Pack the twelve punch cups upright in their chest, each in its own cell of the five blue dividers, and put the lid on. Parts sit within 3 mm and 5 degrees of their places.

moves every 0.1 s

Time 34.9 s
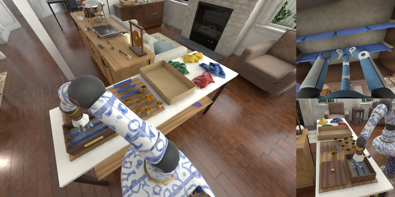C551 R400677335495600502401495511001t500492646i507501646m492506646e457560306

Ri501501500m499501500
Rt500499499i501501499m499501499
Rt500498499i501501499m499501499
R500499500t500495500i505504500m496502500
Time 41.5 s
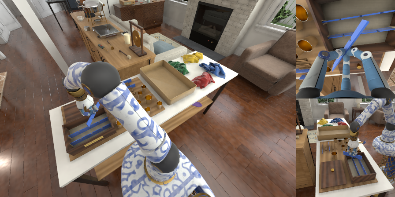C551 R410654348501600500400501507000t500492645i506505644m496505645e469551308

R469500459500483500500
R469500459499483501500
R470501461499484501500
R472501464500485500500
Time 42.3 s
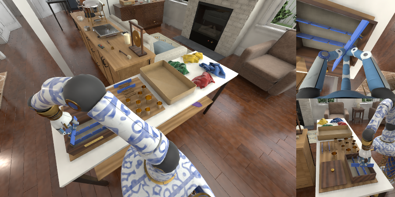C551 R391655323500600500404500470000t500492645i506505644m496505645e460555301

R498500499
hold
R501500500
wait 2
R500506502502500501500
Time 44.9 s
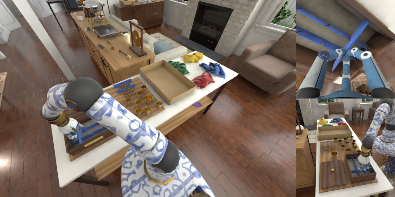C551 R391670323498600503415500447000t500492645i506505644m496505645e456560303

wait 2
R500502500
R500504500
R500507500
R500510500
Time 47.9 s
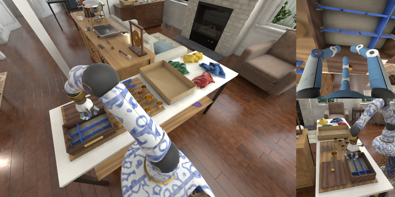C551 R408660354496600504401497488030t500477647i520512646m481512646e467554312

R526498545500519500500
R526498546501519501500
R526499546501518502500
R526500545500518501500e504508516
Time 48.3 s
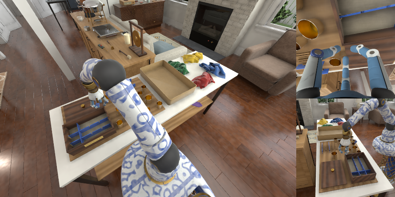C551 R420660374496600505402495517030t500477647i520512646m481512646e471556320

R526500545500519501500e503511517
R525500546500519501500
R526501546500518501500
R526502545500518502500
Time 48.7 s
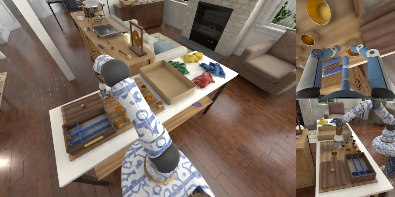C551 R431660394497600505410495544030t500477647i520512646m481512646e473562328

R526503545501519502500
R526504545501518501500
R525506545500518501500
R525508545500519502500
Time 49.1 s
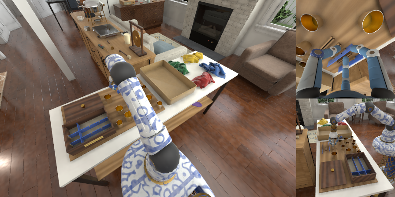C551 R443662414496600506427493567030t500477647i520512646m481512646e476572340

R525512544500518502500
R524515541501516502500
R517518530501512501500
R510517518501507501500
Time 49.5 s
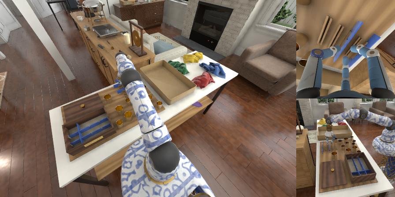C551 R453668430496600507445492583030t500477647i520512646m481512646e480588350

R504512508501503501500
R501507503501501500500
hold
R500500500500500500500
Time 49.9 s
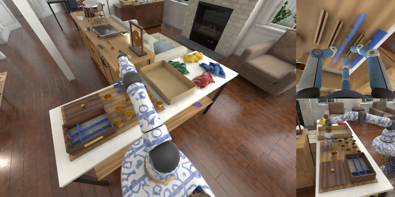C551 R454672433496600508447491585030t500477647i520512646m481512646e481592352

hold
hold
hold
R500506500t500505500i496498500m504497500
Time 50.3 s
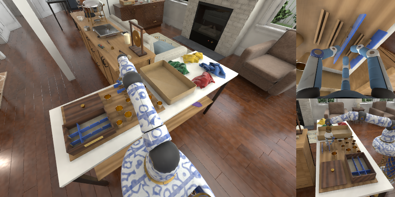C551 R454672433496600507447491585030t500477647i520512646m481512646e481592352

R500513500
R500514500t500505500i496498500m504497500
R500512500t500505500i496498500m504498500
R500507500t500505500i496498500m504498500
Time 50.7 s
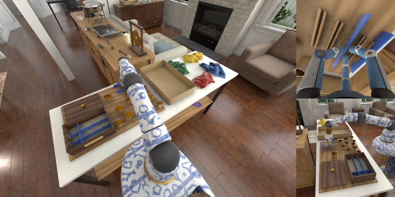C551 R454677433496600507447491585019t500483647i516509646m485509647e481595353

Rt500505500i496497500m504498500
Rt500505500i496497500m504497500
Rt500505500i496497500m504497500
Rt500501500i496498500m505497500
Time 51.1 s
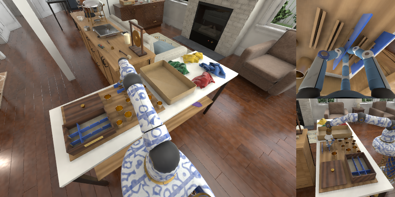C551 R454678433496600507447491585009t500489647i511506647m489506647e481595353

Ri495497500m505497500
Rt500500499i495497499m506496499
R500498500i495497499
R500492500t500509496i492495495m509494494
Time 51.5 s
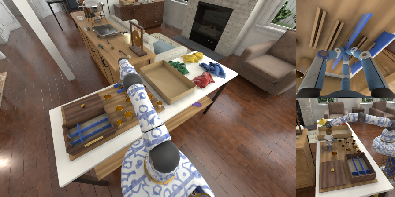C551 R454678433496600507447491585004t500487647i507505647m493504648e481595353

R499484498500501500500t500522488i477486482m524486481
R497473493500503500500t500531479i466480466m535480465
R494464486500505500500t500533475i464479461m536478460
R488465474499509500500t500532476i465479462
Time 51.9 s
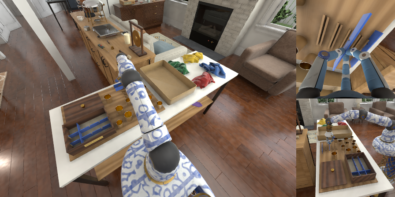C551 R453666430496600508451491587000t500490646i505504645m496504646e480586349

R483471464498513500500
R480478457498516500500
R479484454498517501500
R478489454497517501500
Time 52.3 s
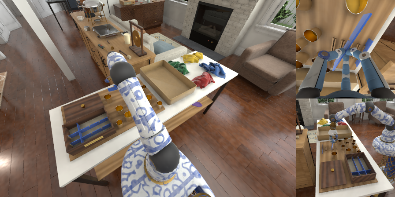C551 R444656412496600507472492596000t500491646i505504645m496504646e475568336

R478493454497517500500
R478495453498518500500e485480467
R478496452498518500500
R478498452497517500500
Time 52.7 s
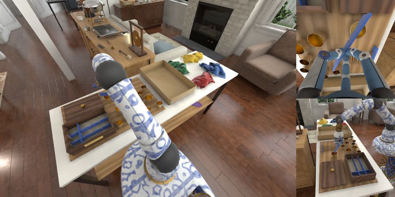C551 R434654391497600505499495600000t500491646i505504645m496504646e470558321

R478500453497517500500
R478500452498518499500
R477499452498518499500
R478500453498517500500
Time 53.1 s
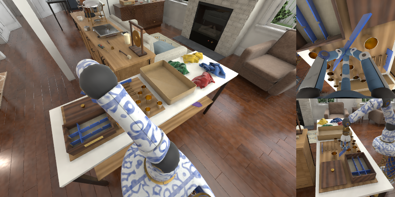C551 R424654370499600503526497597000t500491646i505504645m496504646e466553308

R478500454498518500500
R478500454498518500500
R478500453498517500500
R479501454499517499500
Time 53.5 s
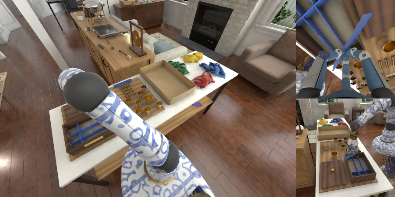C551 R414654349499600502551499586000t500491646i505504645m496504646e463551296

R480501457499516499500
R484501466498513500500
R490501477499509500500
R495501487499505500500
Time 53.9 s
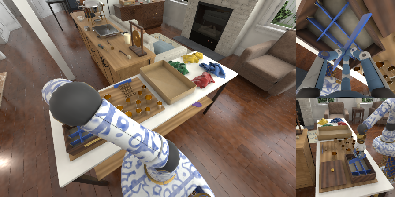C551 R407655334500600501567499575000t500491646i505504645m496504646e461551288

R497501494
hold
hold
hold
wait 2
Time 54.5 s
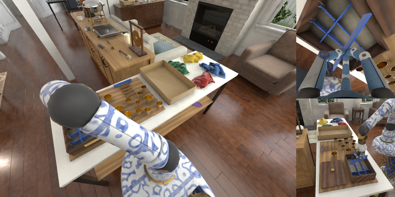C551 R407655333500600500568500574000t500491646i505504645m496504646e461551288

R501506499502501500500
R501513498503501500500
R501514498502501500500
R501512499501503500500
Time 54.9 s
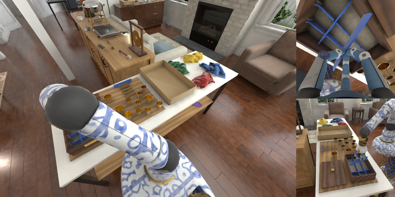C551 R407659332500600503569498573000t500491646i505504645m496504646e459552287

R500508499501505501500
R499505500500507501500
R500504500500507500500
R500503500500507500500
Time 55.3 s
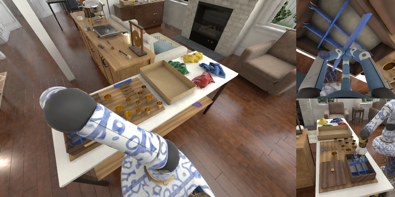C551 R407662332500600503575498566000t500491646i505504645m496504646e458553286

R500503499500507500500
R500503499500508500500
R500503500500508500500
R500503500500507500500
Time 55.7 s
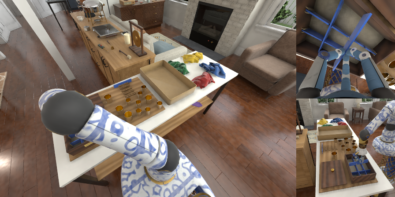C551 R407664332500600503582498557000t500491646i505504645m496504646e456554285

R500505500500505500500
R500507499500504500500
R500509499
R500510500
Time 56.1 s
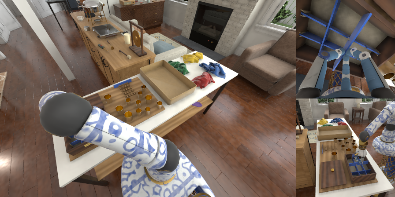C551 R407667332501600503586498551000t500491646i505504645m496504646e455556285

R500508501
R500505500
R500503500
hold
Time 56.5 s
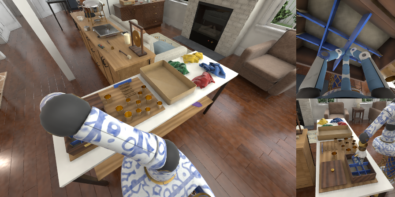C551 R407670332501600503586498552000t500491646i505504645m496504646e454557286

hold
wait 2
R501501500
R501503500
R501507500
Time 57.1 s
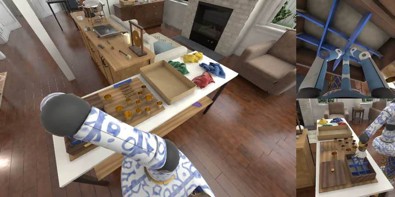C551 R407670332501600503586498552000t500491646i505504645m496504646e453557286

R501509500
R500510500
R500510500
R500507500
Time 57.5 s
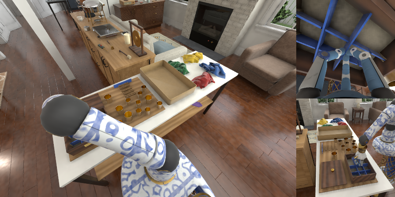C551 R407675332501600503586498552000t500491646i505504645m496504646e452560287

hold
hold
hold
R500500500500499500500t500517490i480488484m521487484
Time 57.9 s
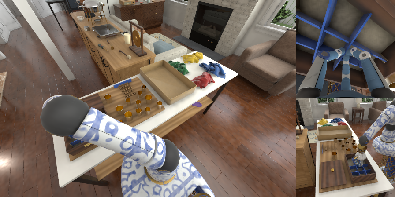C551 R407676332501600503586498552000t500490646i505504645m496504646e451560287

Rt500499500i499500500m501500500
R500499500i501500500m499500500
Rt500499500i501500500m499500500
Rt500499499i501500499m499500499
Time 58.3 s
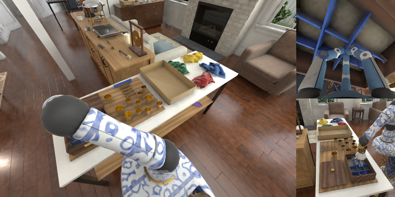C551 R407675332501600503585498552004t500487647i507505646m493505647e451560287

R500497500t500499499i501501499m499501499
R500491500t500492500i508504500m491505500
R501484502500499500500t500487500i511506501m488506500
R504478512501495501500t500491500i510505501m489505500
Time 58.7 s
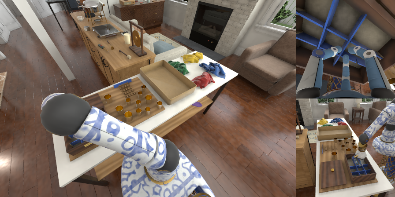C551 R407670333500600503584498554023t500477646i515509646m485510646e453558287

R507473525502491501500t500497500
R511477535503487501500t500501500
R512484542504484501500
R513490544504483501500i501500500
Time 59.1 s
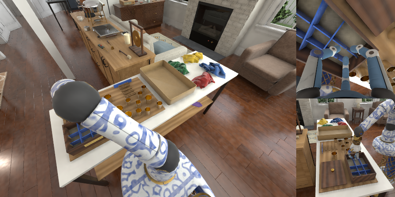C551 R412662349497600508571497570029t500477646i519511647m480512646e459554293

R513493544504483501500
R513495544504483501500
R513496544505482500500
R513497544505483500500
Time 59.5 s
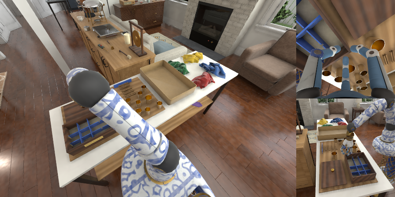C551 R417660368494599513550492586030t500477646i520511647m480512646e462554303

R513497544505483500500
R513498544505483500500
R513499543505483500500
R513500544506483500500
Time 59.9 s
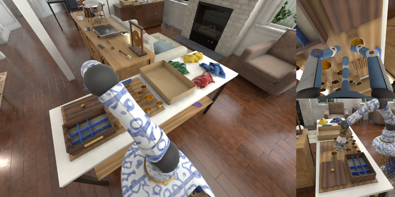C551 R423659388490598518526486595030t500477646i520511647m480512646e466557315

R513500544506483499500
R513500543506484499500
R513501543506484499500
R513501544506483499500
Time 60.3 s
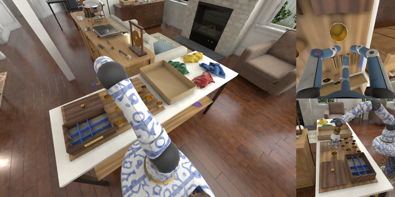C551 R429659407487597523501477597030t500477646i520511647m480512646e470562326

R513502543506483499500
R513503544507484499500
R513504544507484498500
R513506543507484498500
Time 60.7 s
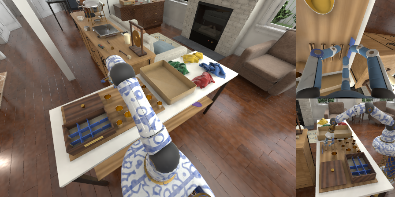C551 R435661427484595528476469592030t500477646i520511647m480512646e475571338

R513508543507484498500
R513511542507485498500
R511515539507486498500
R508516528505490498500
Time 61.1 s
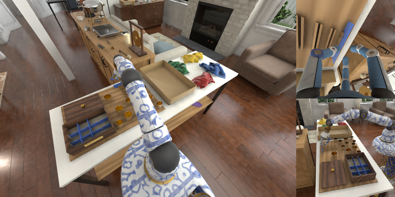C551 R440666444481593532455463581030t500477646i520511647m480512646e481586350

R505516517503494499500
R502511507502497500500
R500506502
hold
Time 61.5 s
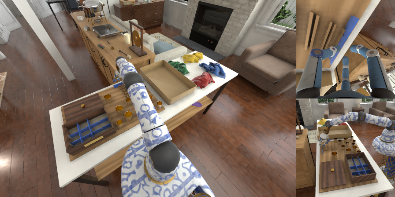C551 R441671447480592533451461578030t500477646i520511647m480512646e482593353

hold
R500500500
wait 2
R499504499t500502500i497499500m502499500
R498509499t500504500i495498500m503498500
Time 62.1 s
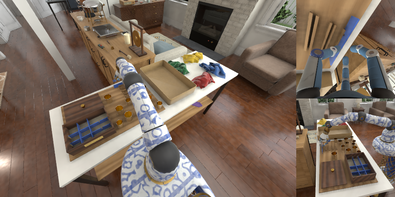C551 R441672447480592533452461578028t500478646i519511647m481511646e482594353

R499514499t500504500i495497500m503498500
R500516500t500504500i495497500m504498500
R500513500t500504500i495497500m504498500
R500507500t500504500i495497499m504498500
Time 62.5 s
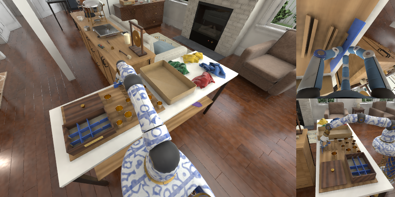C551 R440678447480592533452461578016t500483646i513507647m485509646e481597353

R500503499t500504500i495497499m504498500
Rt500504500i496497500m504498500
Rt500504500i496498500m504497500
Rt500499500i496497500m504497500
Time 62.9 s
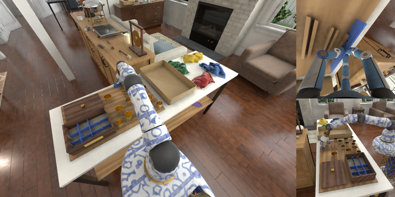C551 R440678447480592533452461578008t500487647i508506647m490506647e481597353

R500499500i495497500m504497500
R500498500m504497500
R500492500m505497500
R500483499500499500500t500506497i491495494m508496495
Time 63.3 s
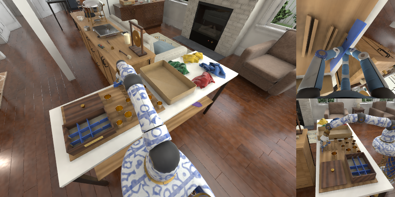C551 R440676447480592533451461578004t500484647i506503648m493504648e481596353

R499471493500497499500t500519490i476486481m523487482
R497462484500495497500t500529481i465480464m533481466
R493464470499491495500t500531478i463479459m536481462
R491470459499487493500e493454474
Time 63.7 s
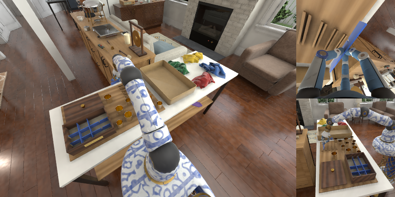C551 R438661438481593531441464573000t500488645i504502646m495502645e481582348

R491477453498484492500e493458472
R491484451498483492500
R490490451498483492500
R489493450497483492500
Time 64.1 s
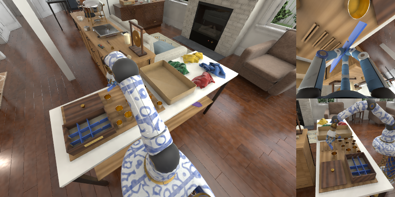C551 R434655416485596525421473556000t500488645i504502646m495502645e479565336

R490495449497483492500
R490497450497483493500
R490498450497483493500
R490500450496483493500
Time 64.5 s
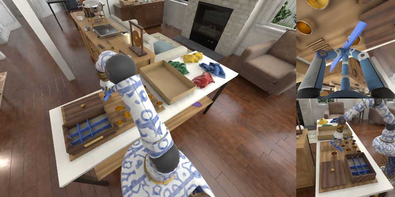C551 R430654394489598518408483534000t500489645i504502646m495502645e478555325

R490500450496483494500
R490500450496482494500
R490500451496482494500
R489500450496482495500
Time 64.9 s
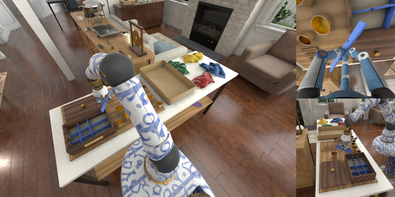C551 R425654372494599511401493509000t500489645i504502646m495502645e478550317

R490500451496483495500
R490500451496483495500
R490501452495483496500
R491501455495484497500
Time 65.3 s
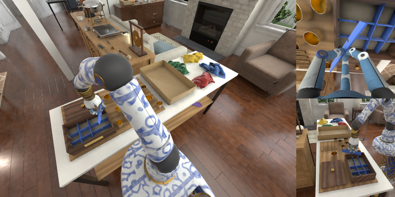C551 R421654350498600504401499483000t500489645i504502646m495502645e478547310

R493501465496487498500
R495501475497491498500
R498502485498495499500
R499501493
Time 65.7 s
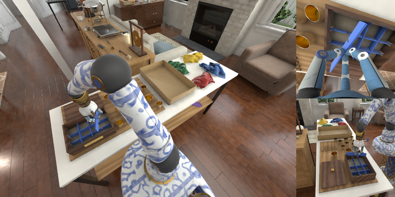C551 R419655340500600500404500471000t500489645i504502646m495502645e477546308

R499500498499499500500
hold
hold
hold
hold
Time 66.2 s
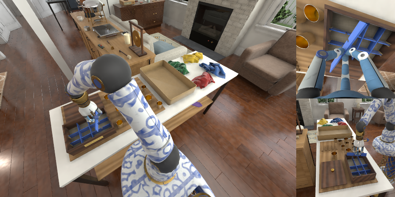C551 R419655340500600500404500471000t500489645i504502646m495502645e477546308

R500503500500500502500
R500506499500500505500
R501509499500500507500
R501511499499500507500
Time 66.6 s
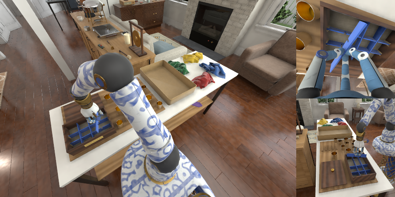C551 R418658340493600499405493470000t500489645i504502646m495502645e478545309

R500512499499499504500
R500511500500497501500
R501508500500494500500
R501504500500493500500
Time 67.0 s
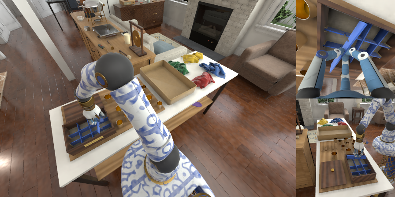C551 R419663340490600498407490465000t500489645i504502646m495502645e478547311

R501503500500493500500
R500503500500493500500
R501503500500493500500
R501503500500492500500
